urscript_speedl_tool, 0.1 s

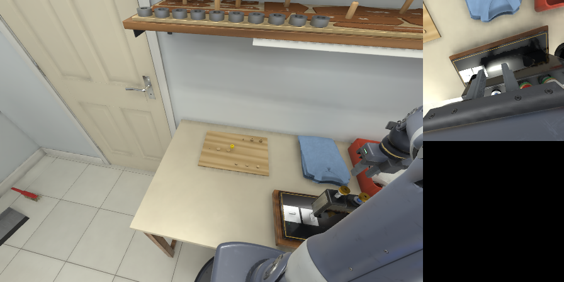R 481 484 299, 2 100 6, 99 -1 -16, 33. Base. Camera 766, 0 74 67, 100 0 0

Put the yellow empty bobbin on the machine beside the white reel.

speedl(in_tool([0.100, -0.187, 0.117, -0.04, -0.05, 0.00]), a=5)
rq_move(179)
set_base([0.000, 0.000, 0.00])
